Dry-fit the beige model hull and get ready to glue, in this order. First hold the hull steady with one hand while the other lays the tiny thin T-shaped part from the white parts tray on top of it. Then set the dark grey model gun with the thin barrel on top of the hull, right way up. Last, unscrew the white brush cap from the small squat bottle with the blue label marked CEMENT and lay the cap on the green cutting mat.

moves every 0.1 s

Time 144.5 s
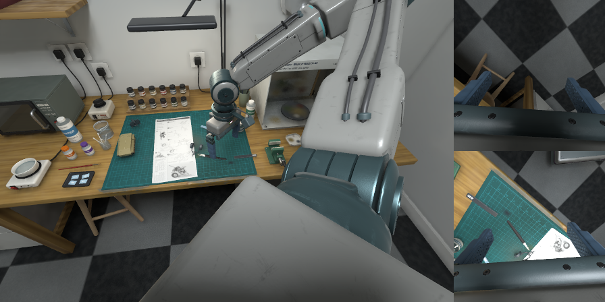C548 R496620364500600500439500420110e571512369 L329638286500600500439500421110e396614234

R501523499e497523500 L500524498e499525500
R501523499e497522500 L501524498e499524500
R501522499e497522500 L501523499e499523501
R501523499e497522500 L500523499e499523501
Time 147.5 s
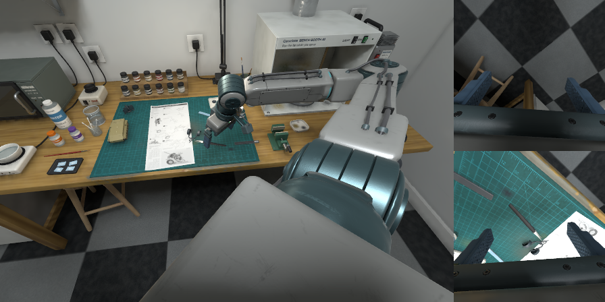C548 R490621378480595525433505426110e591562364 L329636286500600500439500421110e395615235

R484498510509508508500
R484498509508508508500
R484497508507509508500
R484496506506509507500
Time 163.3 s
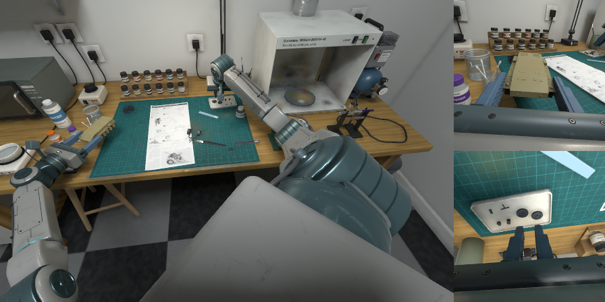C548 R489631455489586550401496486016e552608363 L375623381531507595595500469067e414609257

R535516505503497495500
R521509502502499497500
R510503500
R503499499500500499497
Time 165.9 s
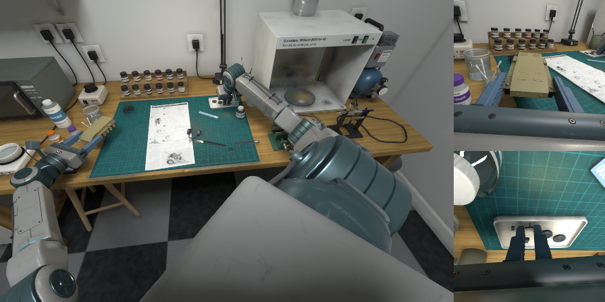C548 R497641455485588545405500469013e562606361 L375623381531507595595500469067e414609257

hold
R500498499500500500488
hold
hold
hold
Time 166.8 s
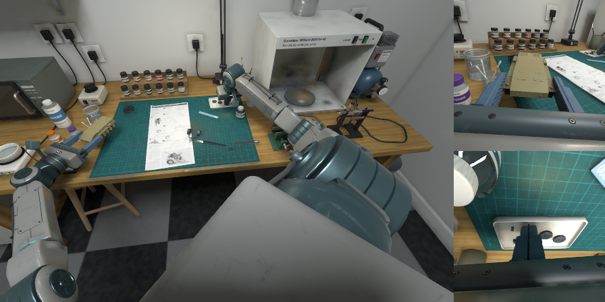C548 R497641455485588545405500469000e562606361 L375623381531507595595500469067e414609257

R501486498
R500479498
R500477498
R500480499
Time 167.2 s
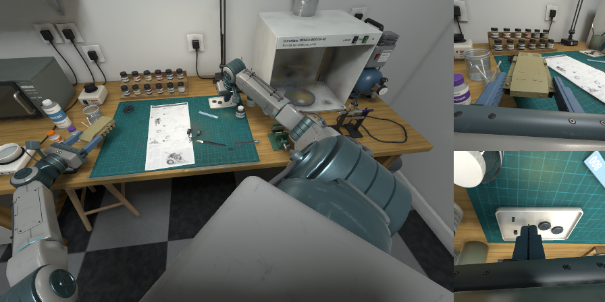C548 R497635455485588545405500469000e562603363 L375623381531507595595500469067e414609257

R501486499
hold
hold
hold
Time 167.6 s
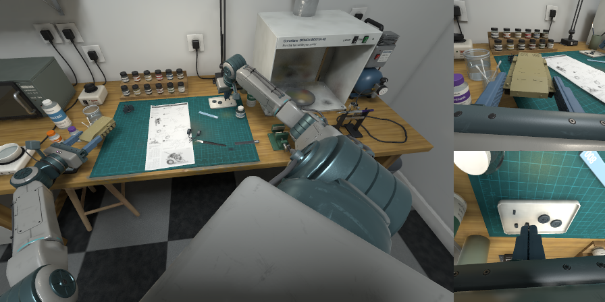C548 R497632455485588545405500469000e563602363 L375623381531507595595500469067e414609257

R493496496
R485495493500502500500
R470493488500504500500
R458491483500505500500
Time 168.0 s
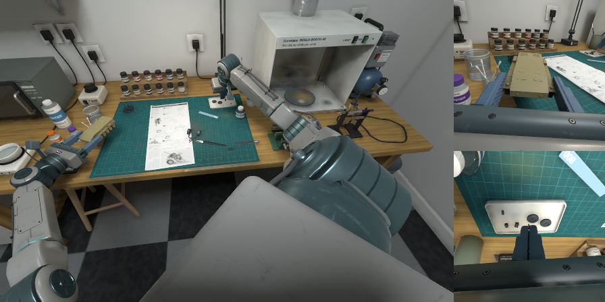C548 R490631453487588545404500471000e558605363 L375623381530507595595500469067e414609257

R447489479500506500500
R442488476500507500500
R441488474500508500500
R441488473500508500500
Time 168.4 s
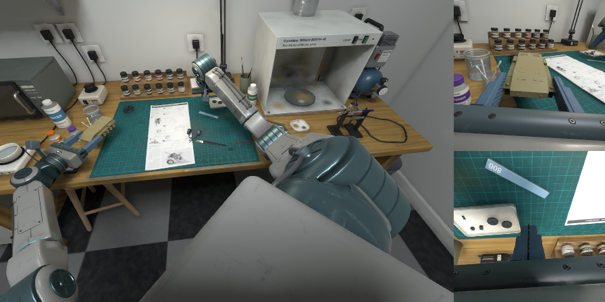C548 R472628446490589545402500479000e537613361 L375623381531507595595500469067e414609257

R441488473501507500500
R442488472501507500500
R443489472500507500500
R443489471500507500500
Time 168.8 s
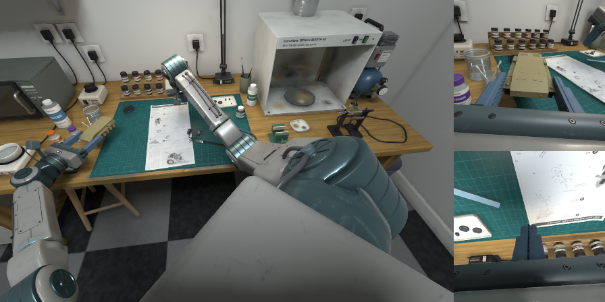C548 R449624435495588546401500489000e513618355 L375623381530507595595500469067e414609257

R443489470500507500500
R444490469500507500500
R444490470500507500500
R445490470500507500500
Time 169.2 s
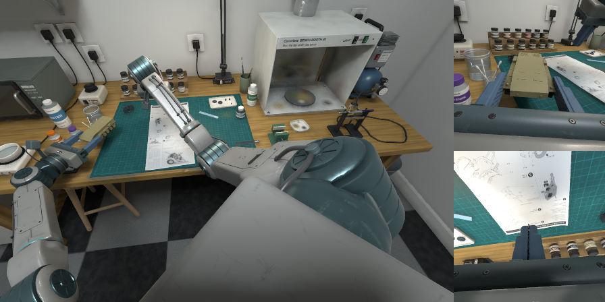C548 R431621426498588547400500497000e490616347 L375623381530507595595500469067e414609257

R444489469501507500500
R444489469501507500500
R444489469500506500500
R444489470500506500500
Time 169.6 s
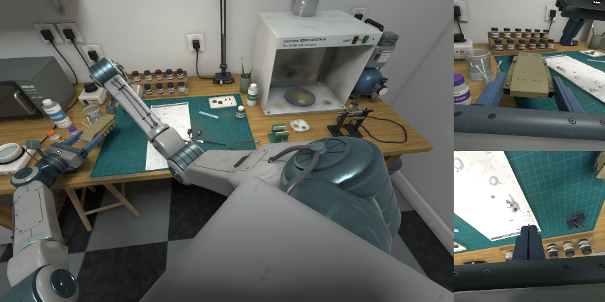C548 R408617414503588547400500506000e472610338 L375623381530507595595500469067e415609258

R444489470500506500500
R445490471500506501500
R448492473500506501500
R455495476500505501500
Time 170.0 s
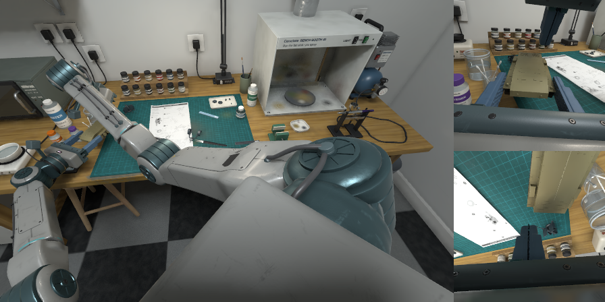C548 R389615404507588546401500514000e457599331 L376623381530507595595500469067e415609258

R467500482500503500500
R480505489501502500500
R491509494
R497509498
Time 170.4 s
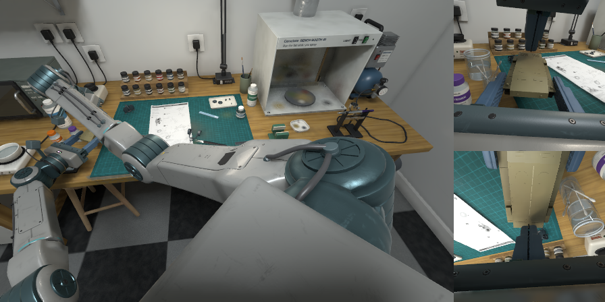C548 R381617400508588547401500517000e451592328 L376623381531507595595500469067e415609258

R500506499
R501503499
hold
hold
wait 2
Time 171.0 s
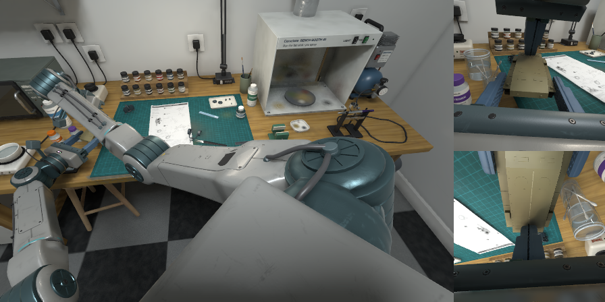C548 R381619400508588547401500516000e451593328 L376623381531507595595500469067e415609258

hold
hold
R502498499
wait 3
R501498499500500500518
hold
hold
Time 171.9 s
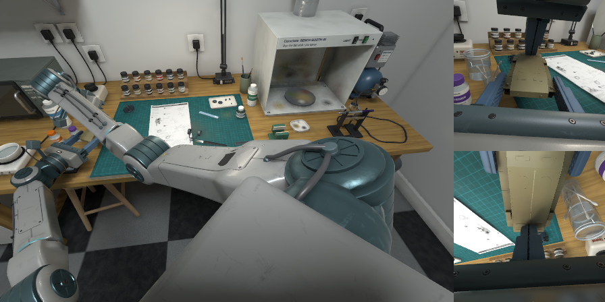C548 R381619400508588547401500516000e452593328 L376623381531507595595500469067e415609258

hold
hold
hold
hold
R501497499
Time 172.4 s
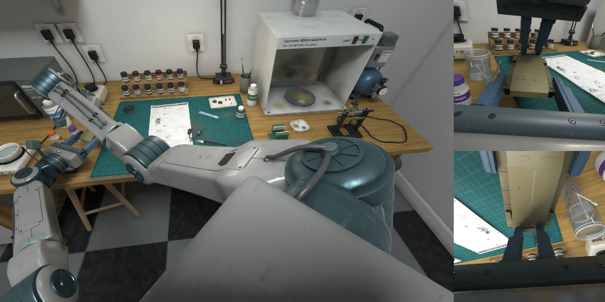C548 R381619400508588547401500516019e452593328 L376623381531507595595500469067e415609258

R501495499
R501491498500501500500
R502488497499501501522
R502488492497504502500
